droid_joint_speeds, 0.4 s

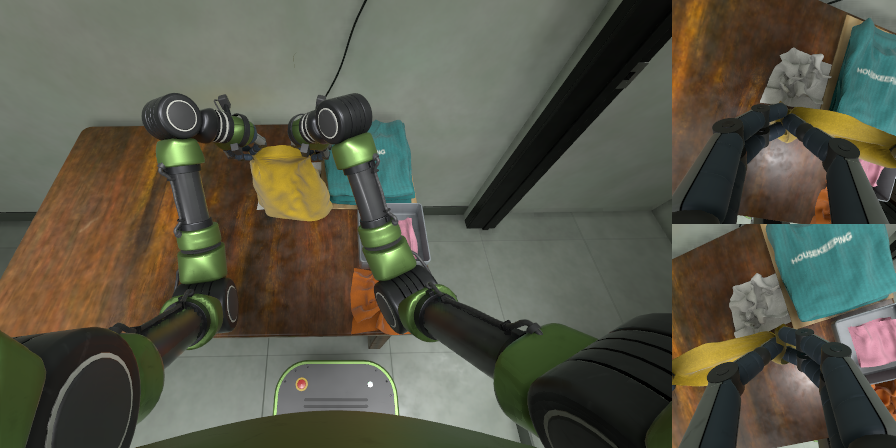R joints -26 26 106 21 -86 127, 625 54 296, 42 -1 -91, -21 -97 -9, 0, tips 0 -9 146, 12 3 147, -12 3 147. L joints 8 21 114 44 -101 109, 625 211 297, 42 0 -91, 20 -98 9, 0, tips 0 7 145, 12 -5 146, -12 -5 147. Torso joints 621. Base. Head 0 60. Camera 101 1 859, 50 0 -87, 0 -100 0

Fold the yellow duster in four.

[0.04, 0.08, -0.15, 0.06, 0.06, -0.06, 1.00, 0.000, 0.000, 0.000, 0.000, 0.000, 0.000, 0.000, 0.000, 0.000, 0.01, 0.09, -0.16, 0.01, 0.03, -0.06, 1.00, 0.000, 0.000, 0.000, 0.000, 0.000, 0.000, 0.000, 0.000, 0.000, 0.000, 0.000, 0.000, 0.000, 0.00, 0.00]
